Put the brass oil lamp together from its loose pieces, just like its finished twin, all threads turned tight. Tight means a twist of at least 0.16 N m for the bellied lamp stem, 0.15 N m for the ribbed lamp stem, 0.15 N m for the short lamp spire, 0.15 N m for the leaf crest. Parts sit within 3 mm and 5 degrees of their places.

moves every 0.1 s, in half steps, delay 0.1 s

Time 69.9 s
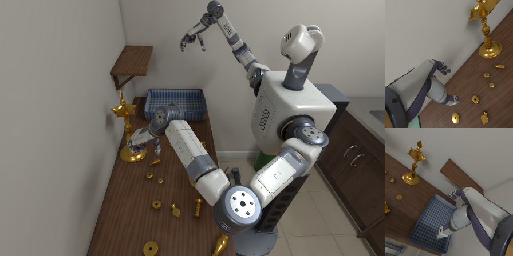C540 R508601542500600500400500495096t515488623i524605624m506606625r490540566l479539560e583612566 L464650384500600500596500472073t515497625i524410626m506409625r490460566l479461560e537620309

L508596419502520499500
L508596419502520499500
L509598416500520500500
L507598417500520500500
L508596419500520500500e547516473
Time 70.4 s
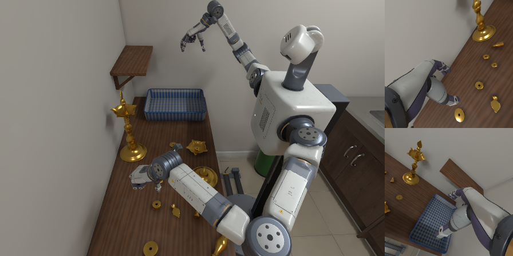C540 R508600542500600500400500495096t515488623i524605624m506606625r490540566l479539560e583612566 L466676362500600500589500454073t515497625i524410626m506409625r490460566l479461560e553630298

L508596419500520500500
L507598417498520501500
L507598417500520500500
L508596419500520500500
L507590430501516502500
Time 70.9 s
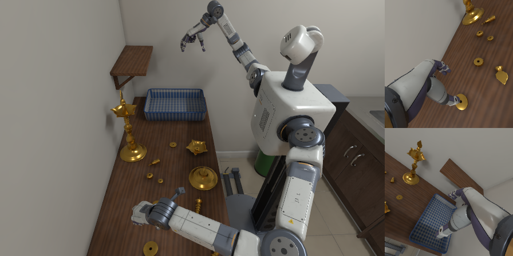C540 R508600542500600500400500495096t515488623i524605624m506606625r490540566l479539560e583612566 L468701341501600500580500439073t515497625i524410626m506409625r490460566l479461560e561636296

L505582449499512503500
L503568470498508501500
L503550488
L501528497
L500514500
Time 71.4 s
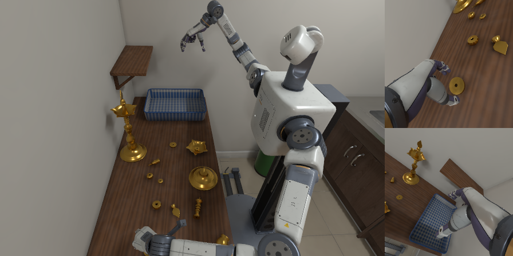C540 R508600542500600500400500495096t515488623i524605624m506606625r490540566l479539560e584612566 L469719331500600500575500433073t515497625i524410626m506409625r490460566l479461560e561643298

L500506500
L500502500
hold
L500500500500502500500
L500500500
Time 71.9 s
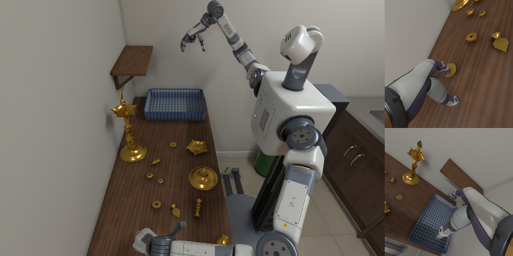C540 R508600542500600500400500495096t515488623i524605624m506606625r490540566l479539560e584612566 L469720331500600500575500433073t515497625i524410626m506409625r490460566l479461560e560644298

hold
hold
L495500504
L489500510
L482500517
L473500526e473500517
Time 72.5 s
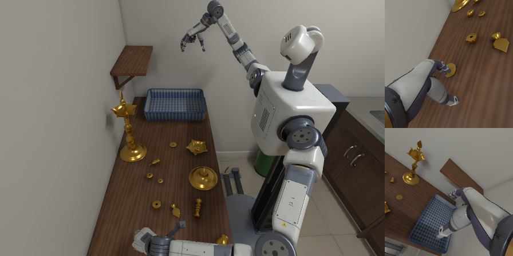C540 R508600542500600500400500495096t515488623i524605624m506606625r490540566l479539560e584612566 L468720332500600500574500433073t515497625i524410626m506409625r490460566l479461560e558644300

L466500531
L463500535
L467502533
L470500530
L477500522
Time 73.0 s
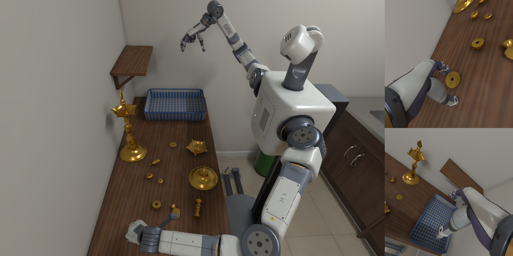C540 R508600542500600500400500495096t515488623i524605624m506606625r490540566l479539560e583612566 L459720340500600500574500433073t515497625i524410626m506409625r490460566l479461560e550646306

L486500513
L494500505
hold
hold
hold
hold
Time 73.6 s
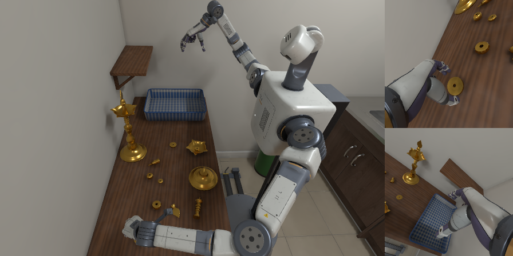C540 R508600542500600500400500495096t515488623i524605624m506606625r490540566l479539560e583612566 L457720343500600500574500433073t515497625i524410626m506409625r490460566l479461560e548646308

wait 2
L500502500
L499506498
L499510498
L500512500
L500512500
L502512499
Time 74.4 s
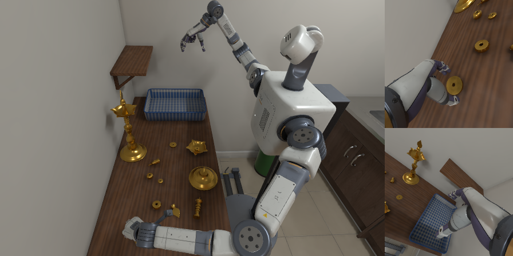C540 R508600542500600500400500495096t515488623i524605624m506606625r490540566l479539560e583612566 L457723343500600500574500433073t515497625i524410626m506409625r490460566l479461560e548647309

L502514499
L500514500
L500512500
L500512500
L501512502
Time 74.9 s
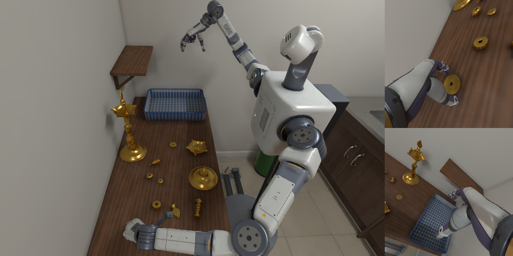C540 R508600542500600500400500495096t515488623i524605624m506606625r490540566l479539560e583612566 L457726343500600500574500433073t515497625i524410626m506409625r490460566l479461560e548649310

L500512500
L500512500
L500512500
L500500500t500501500
Lt500496500i500502500m500503500r500500499l500500499
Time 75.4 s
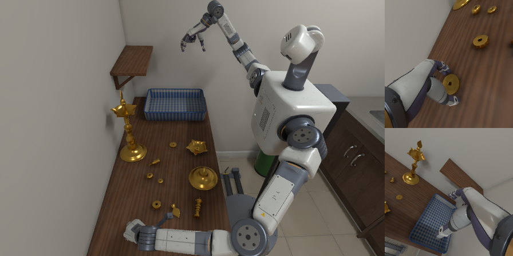C540 R508600542500600500400500495096t515488623i524605624m506606625r490540566l479539560e583612566 L457727343500600500574500433073t515498625i524410626m506409625r490460566l479461560e548650311

Lt500490500i500505500m500506500r500500497l500500497
Lt500487500i500506500m500507500l501500497
Lt500488500i500505500r500500497
Lr500500497l501499497
Lt500510499i500495500m500494500r500500502l500500502
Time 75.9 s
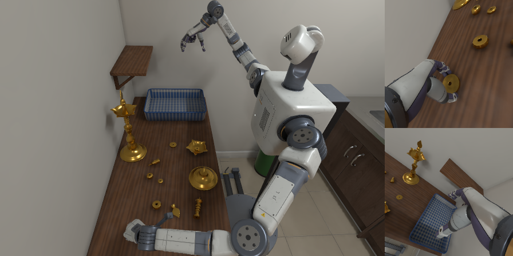C540 R508600542500600500400500495096t515488623i524605624m506606625r490540566l479539560e583612566 L457727343500600500574500433055t515486625i523416626m506416625r490460563l479461556e548650310

Lt500514499i500493500r500499503
Lt500516499l500501504
Lt500506500m500496501r500500502
Lt500498500m501500500
Lt500493500i500504500m500505500
Lm500505500
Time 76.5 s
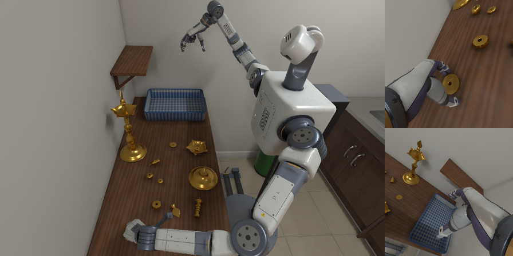C540 R508600542500600500400500495096t515488623i524605624m506606625r490540566l479539560e583612566 L457727343500600500574500433073t515498624i524409626m506410625r490460566l479461560e548650311

Lt500494500m500505500
L502500499t500494500i500504500m500505500
Lt500494500i500504500m500505500
Lt500495500i500504500m500505500
Lt500496500i500504500m501500500
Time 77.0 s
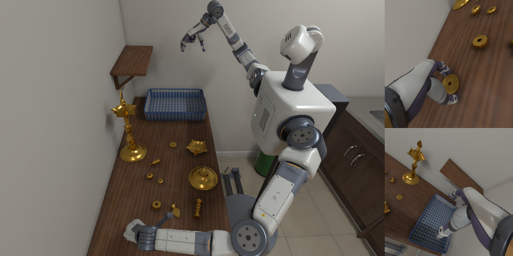C540 R508600542500600500400500495096t515488623i524605624m506606625r490540566l479539560e583612566 L457727343500600500574500433057t515489624i523416626m506417625r490460566l479461560e548650310

Lt500496500i500505500m500499500
Lt500501500
Li500501500
Lt500495500i500502500m500503500r500500499l500499499
Lt500488499i500505499m500506499r500500497l500500498
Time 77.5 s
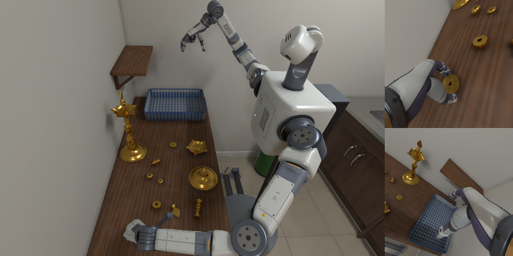C540 R508600542500600500400500495096t515488623i524605624m506606625r490540566l479539560e583612566 L457727343500600500574500433054t515488624i524419626m506417625r490460566l479461560e548650310

Lt501484498i500507499m500508499l501500497
Lr500500497l501500497
Lt501485498i499509499m500508499r500500497
Lt501486498r500500497l501500497
Lr500500497
Lr500500497l500500498
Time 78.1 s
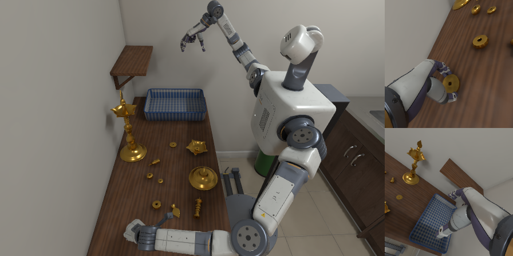C540 R508600542500600500400500495096t515488623i524605624m506606625r490540566l479539560e583612566 L457727343500600500574500433051t515485624i524420625m507419625r491460561l480461555e548650310

Lr500500497l500500498
L500496500
L500486500
L504470503500502500500r499499499l500499499
L510456511500506500500
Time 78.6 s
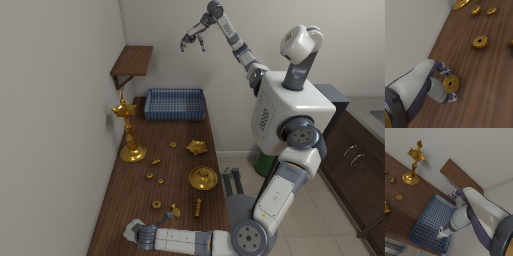C540 R507600542500600500400500495096t515488623i524605624m506606625r490540566l479539560e583612566 L457725343500600500574500432051t515485624i524420625m507420625r491460558l479461552e548649309

L526450532500518500500
L549454557500532500500i499508499r500499499l500499499
L570464578500544500500
L580470591500552500500e511488486
L585472597502556499500r500498499l500499499e504492494
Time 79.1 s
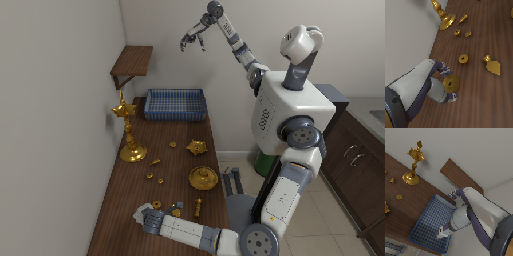C540 R508600542500600500400500495096t515488623i524605624m506606625r490540566l479539560e583612566 L471714358500600499550500413051t515485624i523420625m507420625r490459557l478459551e552645304

L585472597502556499500e497496499
L587472601502558499500e490500507
L586474599500558500500e482502513
L584472600500556500500e476502520
L584474600499556498500e469506528
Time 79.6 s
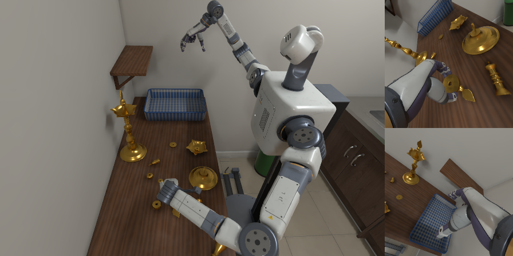C540 R508600542500600500400500495096t515488623i524605624m506606625r490540566l479539560e583612566 L493708383499600500501500400051t515486624i523420625m507420625r490457556l478458550e550644306

L586472599501556497500e462506536
L586474599501558497500e456508543
L585472597502556499500e451508552
L585474597500556500500
L577478588500550500500
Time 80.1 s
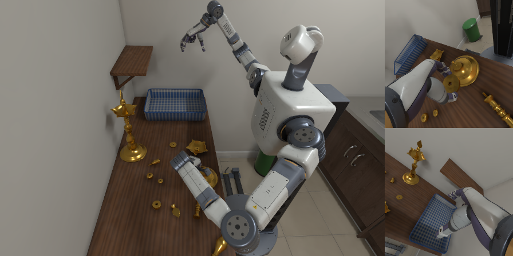C540 R508600542500600500400500495096t515488623i524605624m506606625r490540566l479539560e583612566 L513701406500600500457500410050t515486624i523420625m507420625r490457556l478458550e541646314

L567488577499544498500
L547502553501530497500
L524516528502516499500
L508520507
L503514501
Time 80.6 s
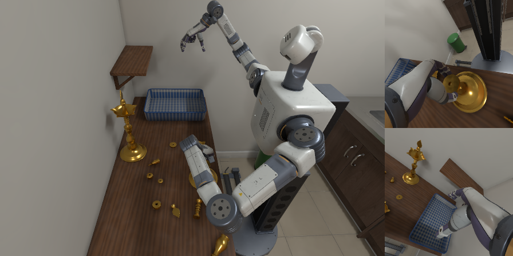C540 R508601542500600500400500495096t515488623i524605624m506606625r490540566l479539560e583612566 L526702421500600500433500426050t515486624i523420625m507420625r490457556l478458550e532650328

L500506500
hold
hold
hold
hold
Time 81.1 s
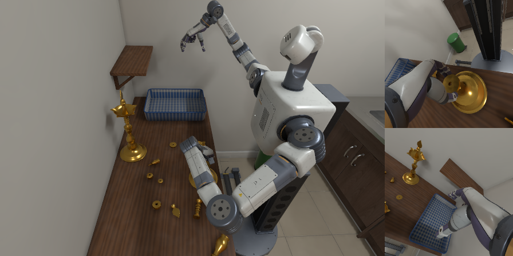C540 R508600542500600500400500495096t515488623i524605624m506606625r490540566l479539560e583612566 L526703421500600500433500426050t515486624i523420625m507420625r490457556l478458550e532650329

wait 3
L499500498
L498502496
L497504495
L498508496
L499510498
L500510500
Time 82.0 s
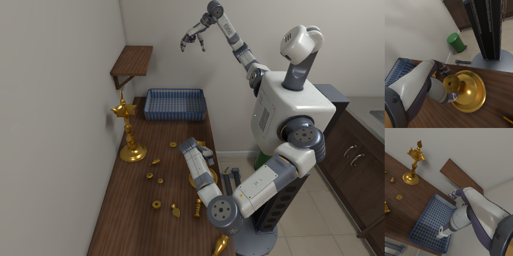C540 R508600542500600500400500495096t515488623i524605624m506606625r490540566l479539560e583612566 L526705420500600500433500426050t515486624i523420625m507420625r490457556l478458550e533651328

L500510500
L500510500
L500510500
L500510500
L501510502
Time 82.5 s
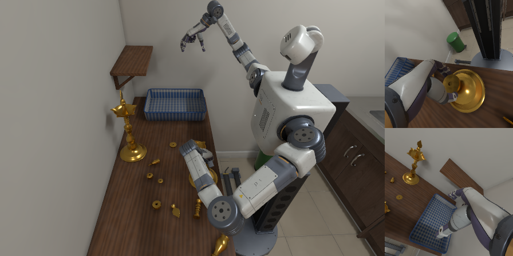C540 R508600542500600500400500495096t515488623i524605624m506606625r490540566l479539560e583612566 L526708420500600500433500426050t516486624i523420625m507420625r490457556l478458550e534652328

L501510502
L500510500
L500510500
L500510500
L500510500
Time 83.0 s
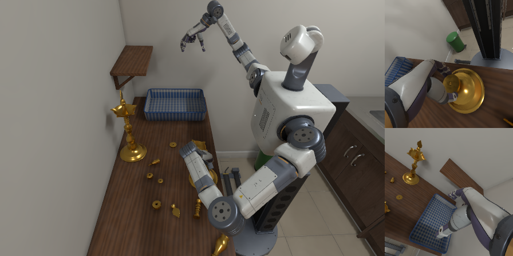C540 R508600542500600500400500495096t515488623i524605624m506606625r490540566l479539560e583612566 L526710420500600500433500426051t516486624i523421625m507420625r490457556l478458550e534654329

L500510500
L500510500
L500510500
L500510500e499498503
L500510500t499485498i500507499m499507498e497498504
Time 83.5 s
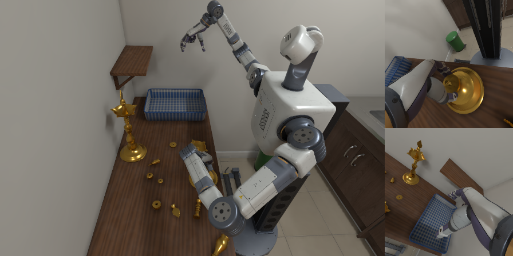C540 R508600542500600500400500495096t515488623i524605624m506606625r490540566l479539560e583612566 L526713420500600500433500426051t516486624i523421625m507420625r490457556l478458550e535655329

L500508500
L500506500
L500498500
hold
hold
